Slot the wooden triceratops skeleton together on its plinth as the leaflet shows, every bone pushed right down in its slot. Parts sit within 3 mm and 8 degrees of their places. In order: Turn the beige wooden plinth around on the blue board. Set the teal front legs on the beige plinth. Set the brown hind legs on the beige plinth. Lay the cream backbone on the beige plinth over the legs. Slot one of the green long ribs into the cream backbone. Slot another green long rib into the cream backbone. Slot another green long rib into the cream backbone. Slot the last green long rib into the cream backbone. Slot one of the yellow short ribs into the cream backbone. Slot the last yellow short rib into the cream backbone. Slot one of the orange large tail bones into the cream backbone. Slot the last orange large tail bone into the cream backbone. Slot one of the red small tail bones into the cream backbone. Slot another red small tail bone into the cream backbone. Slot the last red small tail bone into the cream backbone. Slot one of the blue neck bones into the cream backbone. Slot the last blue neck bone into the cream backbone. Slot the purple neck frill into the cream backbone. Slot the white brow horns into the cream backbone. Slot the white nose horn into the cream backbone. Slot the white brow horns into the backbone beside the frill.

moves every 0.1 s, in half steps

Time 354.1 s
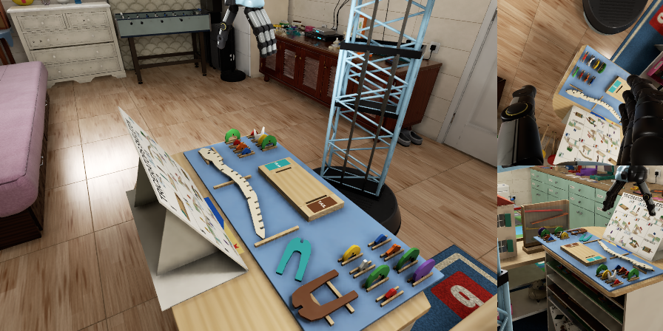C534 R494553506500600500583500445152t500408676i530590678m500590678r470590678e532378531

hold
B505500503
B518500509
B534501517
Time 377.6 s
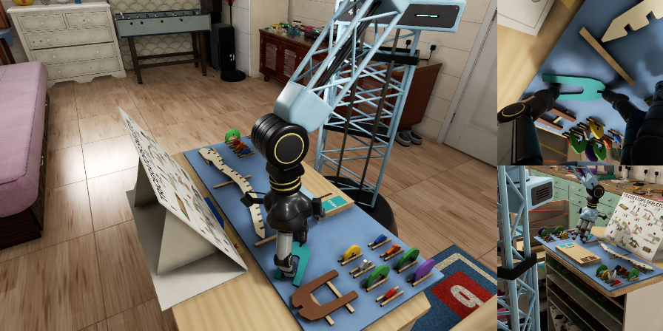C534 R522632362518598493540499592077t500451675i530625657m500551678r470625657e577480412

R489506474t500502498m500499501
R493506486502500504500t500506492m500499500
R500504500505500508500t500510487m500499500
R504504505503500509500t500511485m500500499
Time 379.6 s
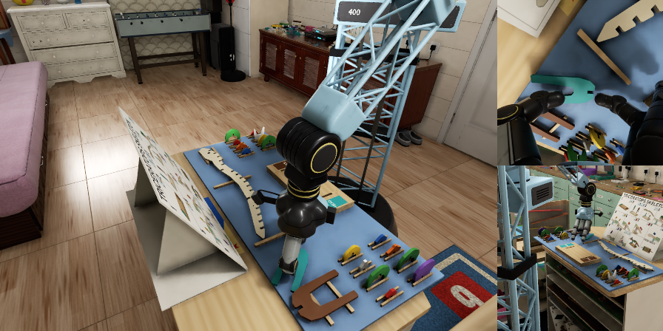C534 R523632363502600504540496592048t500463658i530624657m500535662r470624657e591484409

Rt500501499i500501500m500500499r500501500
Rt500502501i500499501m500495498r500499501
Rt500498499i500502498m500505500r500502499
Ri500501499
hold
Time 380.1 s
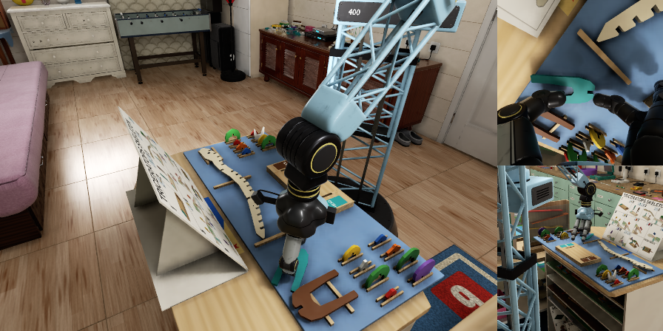C534 R523632363502600504540496592045t500464658i530624657m500533660r470625657e591484409

hold
hold
R502506504501504503500
R505512508501508503500
R506518509500508500500
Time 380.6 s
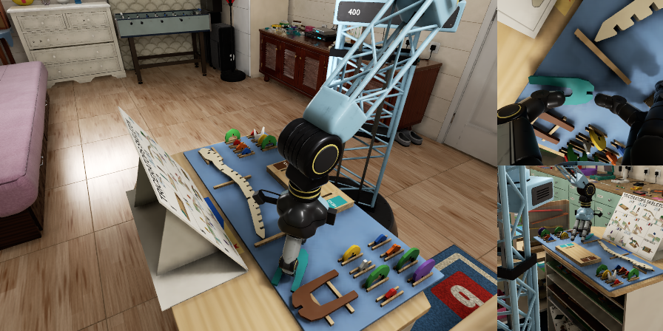C534 R524633363501600504543496590047t500464658i530624657m500534660r470625657e593485409

R504518505500506500500e506514499
R501518503e506516499
R502516501e501516498
Re498510499
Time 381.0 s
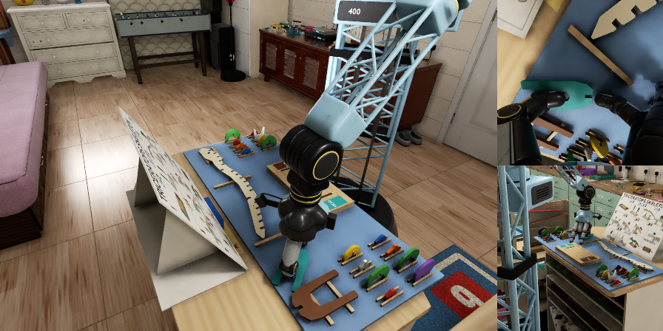C534 R524636364501600504545496589047t500464657i530624657m500534660r470625657e593488408

hold
hold
Rt500503501m500498500
Rt500506501m500495500
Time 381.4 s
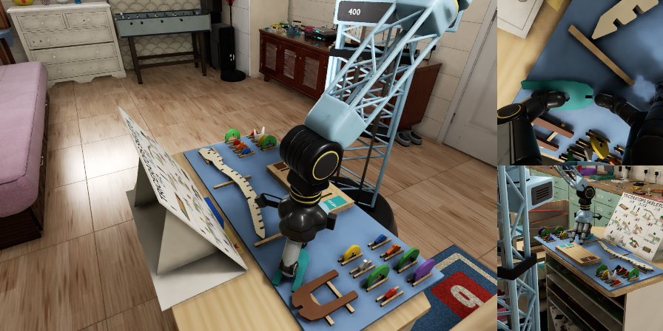C534 R524637364501600503545497589046t500464657i530624657m500534660r470625657e593488408

hold
Rt500506501m500495500
Rm500501500
Rm500501500
hold
Rt500503500
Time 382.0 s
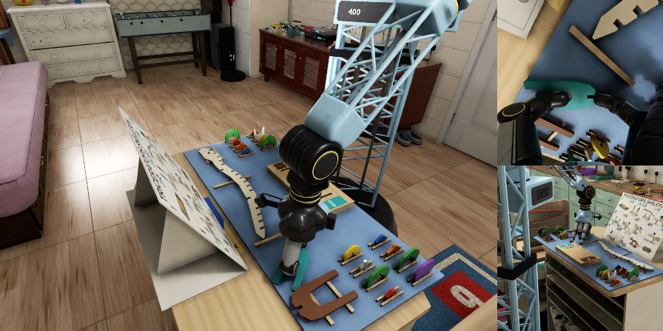C534 R524636364501600503545497589039t500470658i530624657m500532660r470625657e593488408

hold
Rt500503500
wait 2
Rt500499501
Rt500500499i500498502m500494498r500499501
Ri500496504r500497502
Ri500495504r500497503
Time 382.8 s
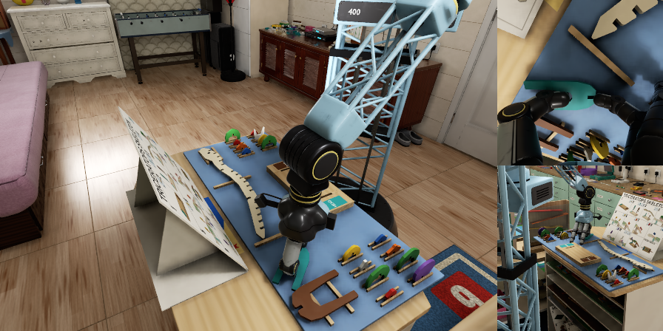C534 R524637364501600503545496589038t500471657i530623658m500532660r470623658e593488408

Ri500495504r500497502
Ri500496503r500495504
Rr500496503
Rr500497502
R500498500
R500486500
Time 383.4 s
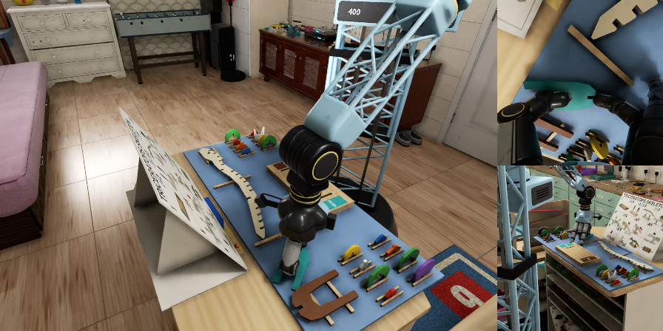C534 R524637364501600504545496589037t500470656i530618663m500531659r470617663e593488408

R501472503501496498500t500502500i500499501m500496499
R501464503502488494500t500503500m500497499r500500501
R501466506502478489500i500498501m500496499r500499501
R503474507504470486500t500504499i500497502m500495498r500497502
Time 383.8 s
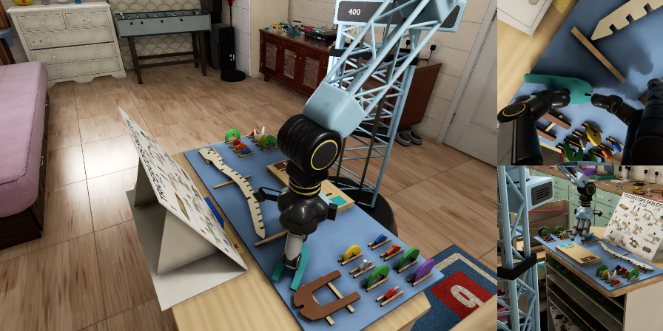C534 R525631365505600505538494592031t500472657i530616664m500527658r470617663e592483409

R505478508504466486500t500504499i500497502m500495499r500499501
R505482508505464484500t500504499i500498502m500495499r500497502
R505484508503462485500t500499502i500510492m500501503r500509492
R504488505503468488500t500502502m500499503
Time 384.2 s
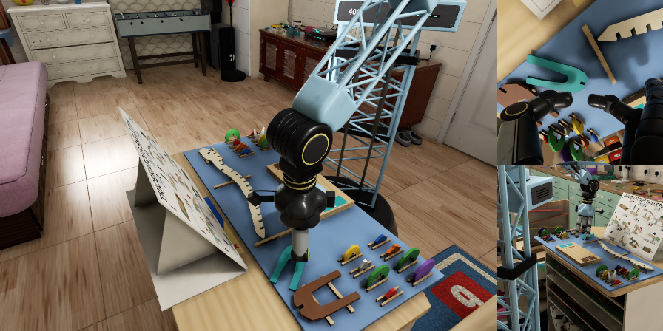C534 R526627366513599510512489599023t500476656i530616664m500522658r470615665e586480410

R502494504502482494500t500502501m500498502
Rt500504500m500496500
Rt500504500m500495500
R500500500500500500500t500504500m500495500
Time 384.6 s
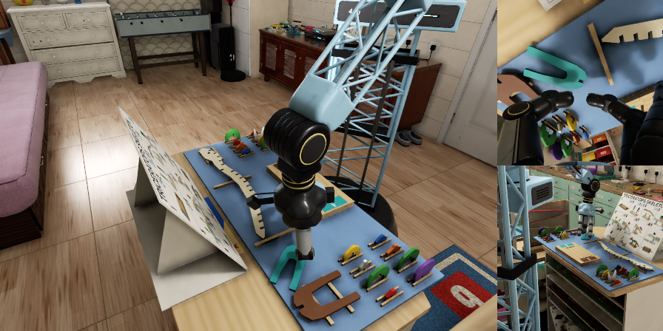C534 R526626367514598511504488599018t500478658i530624657m500520660r470624657e585480410

Rt500503500m500495500
Rt500503500m500495500
Rt500503500m500495500
Rt500504500m500495500
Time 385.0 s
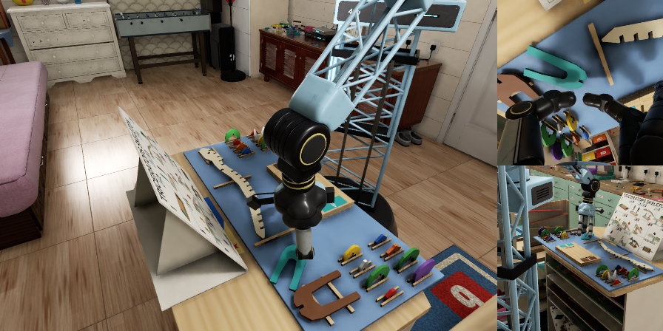C534 R526626367514598511504488599009t500482658i530624657m500514660r470624657e585480410

Rt500504500m500495500
Rt500504500m500495500
Rt500504499m500496500
R500498500t500499499m500505500
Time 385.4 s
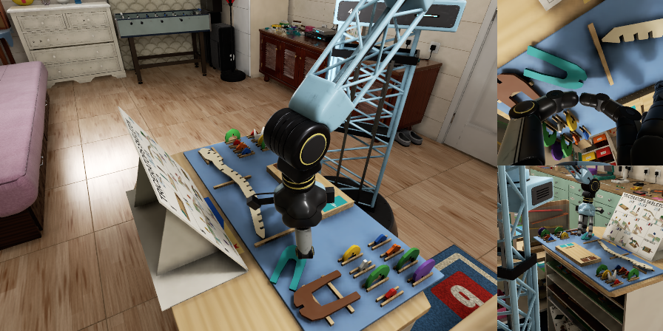C534 R526626367514598511504488599000t500486658i530624657m500508660r470624657e585480410

R500490500500502500500t500494500m500510500
R497482501499506502500t500490500m500513500
R497486501497514505500t500488501m500512500
R497494498497522508500t500488501m500512500
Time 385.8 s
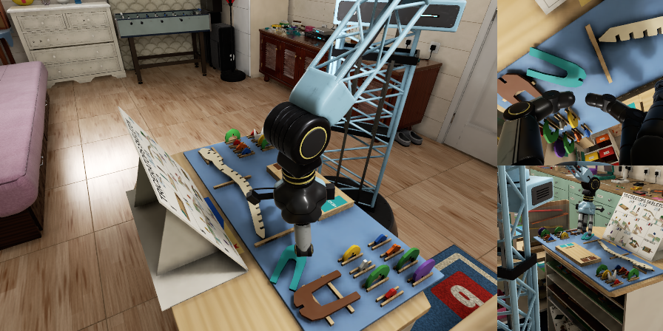C534 R526624367513599510509489599019t500478658i530624657m500520660r470624657e585477411

R495502497496530509500t500488501m500512500
R492504495497534512500t500489500m500511500
R492506497497534512500m500507500
R495508497497532512500
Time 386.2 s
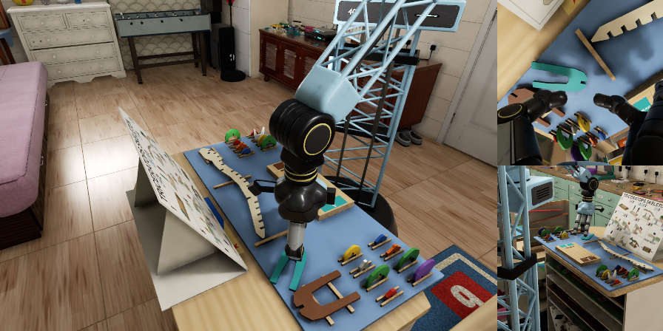C534 R525625366508600505531492595044t500466658i530624657m500533660r470624657e589477410

R493508496498530511500
R494508498499524509500t500499500
R497516501500514507500
R502522501500506504500
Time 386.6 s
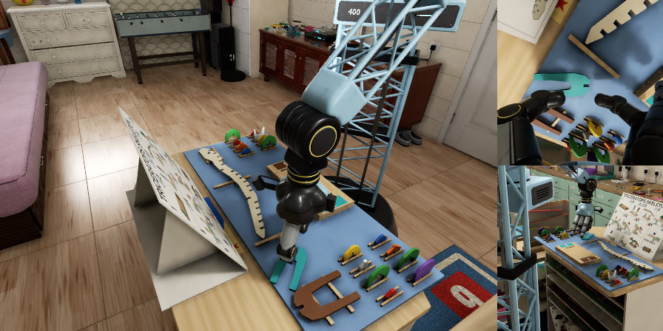C534 R523627365502600503547496588047t500464658i530624657m500534660r470624657e593479409

R502516501
hold
hold
R500500500
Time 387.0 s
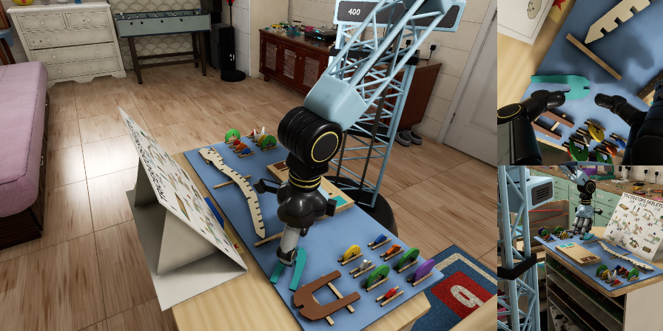C534 R524629365501600503548496588047t500464658i530624657m500534660r470624657e593480409

hold
R500510500
R500522500499500497500
R500534500
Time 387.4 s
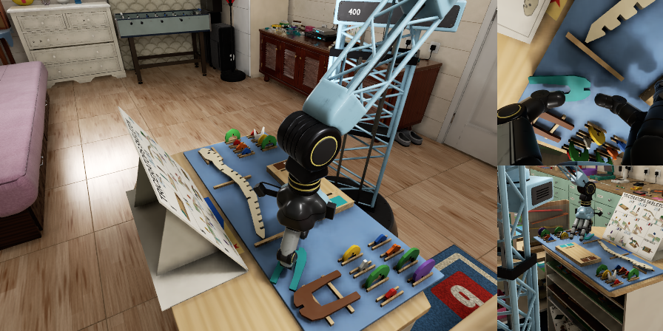C534 R524631365502600503548496588047t500464658i530624657m500534660r470624657e593482409

R498534499
R500528500498500499500
R502520501
R499514502
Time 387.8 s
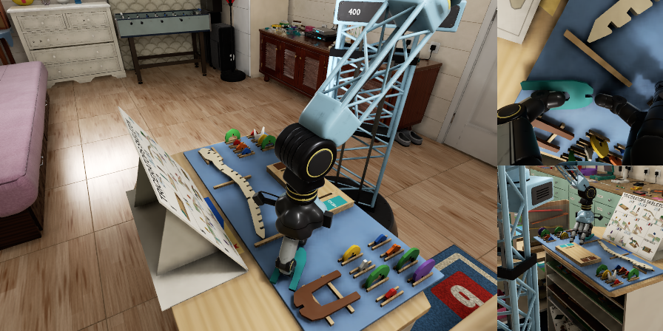C534 R524636365503600502547496588047t500464657i530624657m500534660r470624657e590486409

Re506510499
hold
Rt500502501
Rt500505501m500496500
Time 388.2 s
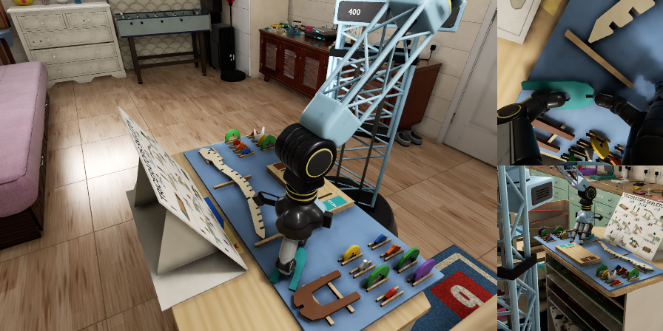C534 R523637365503600502547497588046t500465657i530624657m500534660r470624657e591487409

Rt500506501m500495500
Rt500506501m500495500
Rm500501500
Rt500504501m500501500
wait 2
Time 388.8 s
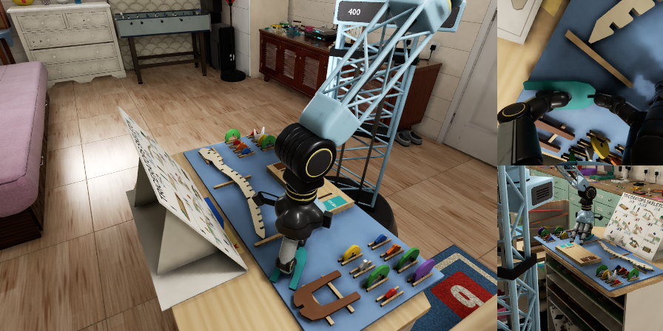C534 R523636365503600502547497588039t500471658i530624657m500533660r470624657e591487409

Rt500503500
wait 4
Rm500499500
Rt500498500
Rt500500499i500498502m500494498r500499502
Ri500496504r500498502
Rt500501500i500494505r500496504
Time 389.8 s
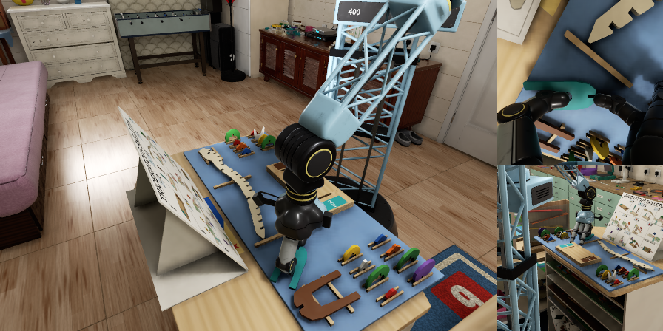C534 R523637365503600502547497588039t500470657i530623658m500532659r470624657e591487409

R502504501r500494505
Ri500498501r500495504
Ri500498501r500496503
hold
R502502501
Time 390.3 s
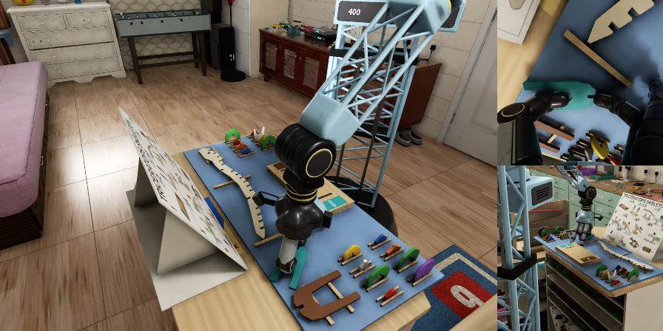C534 R523637365503600502547497588039t500470657i530617663m500532659r470618663e591487409

R502492501
R502480501
R500468500t500502500r500499501
R501464503501496498500t500503500i500499501m500497500r500498501
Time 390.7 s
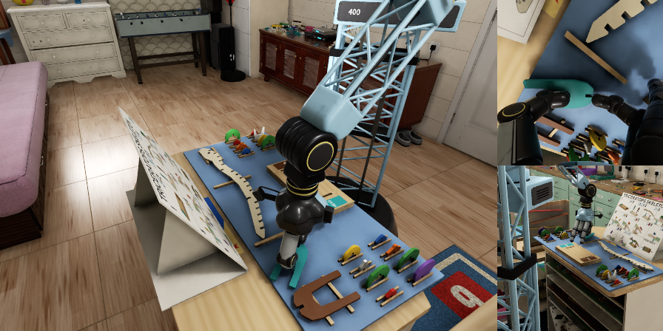C534 R524633365503600502547496588035t500471657i530617663m500529659r470617663e592484409

R502466504502486494500t500504499i500498502m500496499r500497502
R502470504504476491500t500504499i500497503m500494499r500497502
R503476507504470486500t500505499i500497503m500493498r500497502
R504480505504466486500t500505498i500497502m500492497
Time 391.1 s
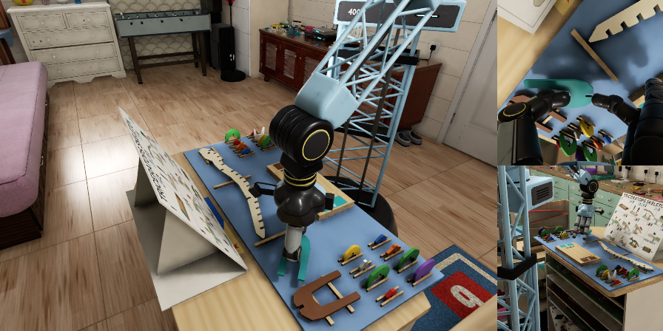C534 R524627366509599505532492595034t500472658i530614666m500529660r470613666e589479410

R505484508503462485500t500506498i500499501m500491497r500498502
R507486507503462485500t500507497m500490496r500498502
R505486508503462488500i500499500m500489496r500498502
R506486506502462489500t500508497i500501499m500488496r500497502
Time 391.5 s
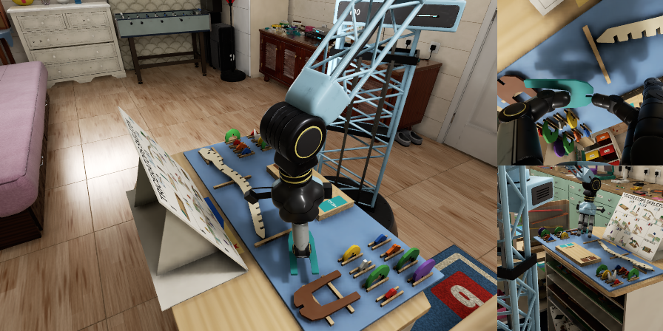C534 R526624368516598511504488599034t500472658i530612667m500529660r470611668e583477411

R507488507502462489500t500508496i500500499m500487495
R506488509499462490500t500509496i500497502
R505488510498462492500i500495503m500485494r500498501
R508486510497462493500t500510495i500494504r500497501e502488501
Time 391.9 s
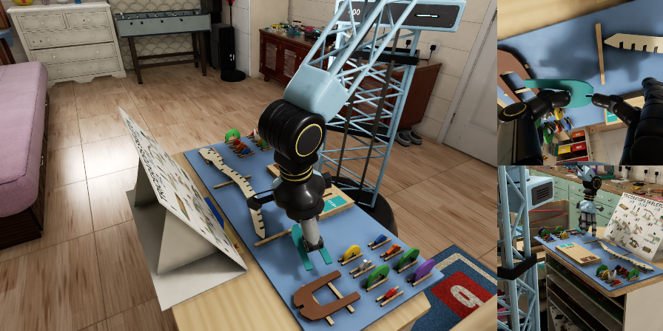C534 R527622370518597515477489597034t500472658i530610668m500529660r470608669e581476412

R511486509498462496500m500484493r500497502
R510486511498460496500
R511488512497460498500t500511495i500497502m500482492r500498501
R508486513494462498500
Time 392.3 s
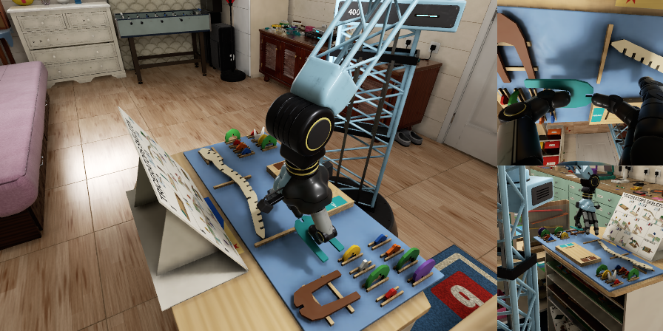C534 R529619372516597517451492587034t500472658i530606671m500529660r470605671e582472412

R513486513493462500500t500512494i500497502m500481491r500497501
R512486515492462502500
R512486515492462505500t500513493i500497501m500480490r500497502
R512486515492462505500
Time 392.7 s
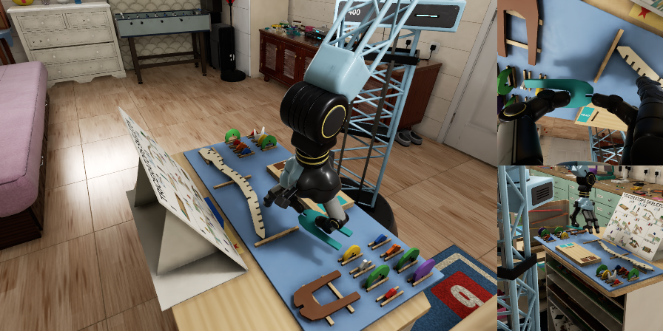C534 R531616375510598515430496571034t500472658i530602673m500529660r470603672e585464413

R514486516491462506500t500514493i500497501m500478490r500497502
R514488516488462507500
R514486516487464508500t500515492i500497502m500477488r500497501
R514486516486464510500
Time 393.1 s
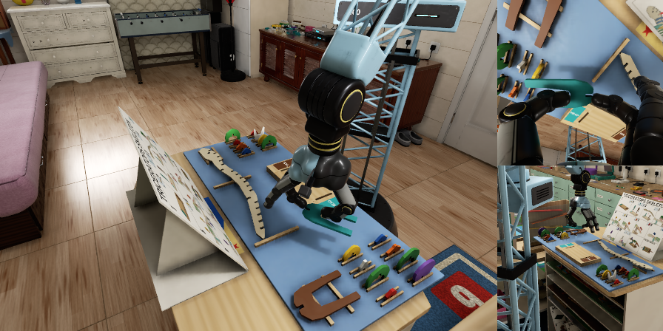C534 R534614378502600509414497550034t500472658i530600674m500529660r470599674e587455416

R512488518486466510500t500516492i500497502m500476488r500497501
R512488518485466512500t500517491i500497501m500475487r500498501
R512488518485466512500
R514488519486466515500i500498501r500498501
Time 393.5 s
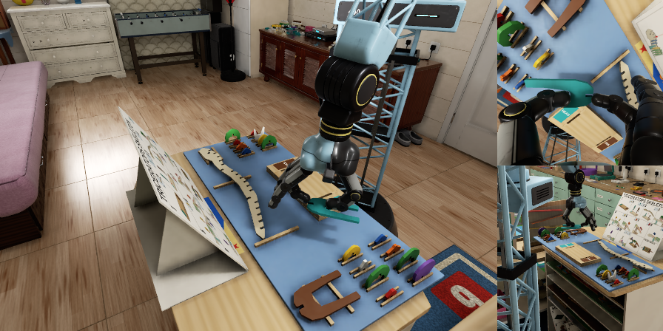C534 R536612381493600498404494528034t500472658i530596675m500529660r470597675e586444420

R513490520486468515500
R512490518483468515500
R511490519483468515500
R511490519483468515500
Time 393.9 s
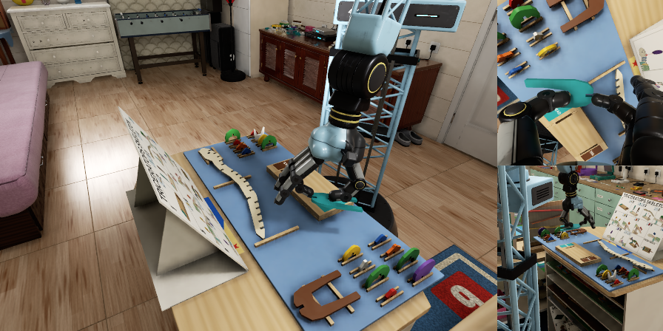C534 R538610384484597484401485507034t500472658i530596676m500529660r470596675e579436426

R512490518482470517500
R512490518482470517500
R511490519482470517500
R511492519480470516500
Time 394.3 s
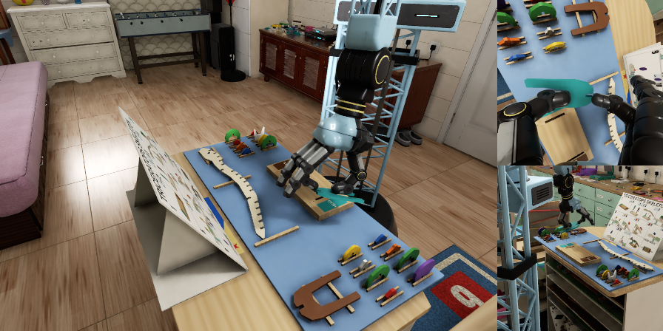C534 R541608387477592469405472488034t500472658i530595676m500529660r470596675e567431433

R512494518480470516500e427508529
R511494517479470517500e436514521
R511494517479470517500e451518513
R512496518479470517500
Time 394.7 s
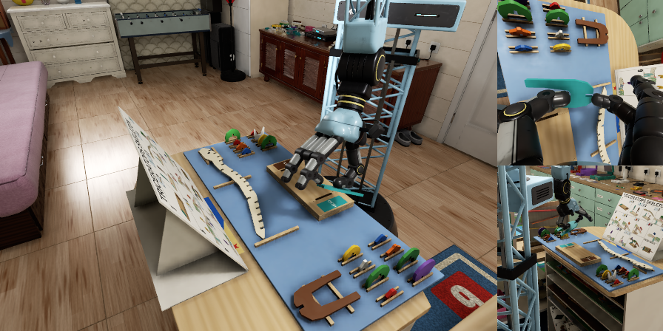C534 R543606390474584452413458473034t500472658i530595676m500529660r470596675e556433437

R510496518482470517500
R510496518482470517500
R508498517479470517500
R508498517479470517500
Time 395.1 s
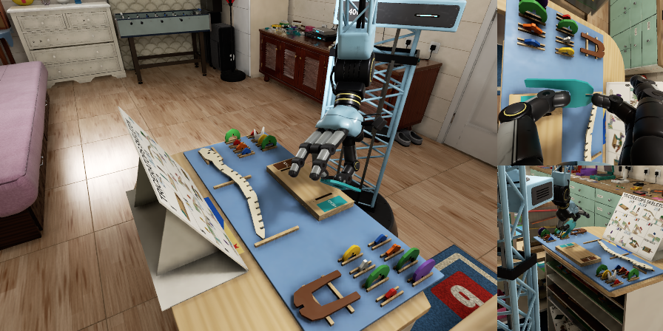C534 R545605393476573436427443463034t500472658i530595676m500529660r470596675e550438437

R506498516479470517500
R506498516481470519500
R506500516482470517500
R505500515482468517500
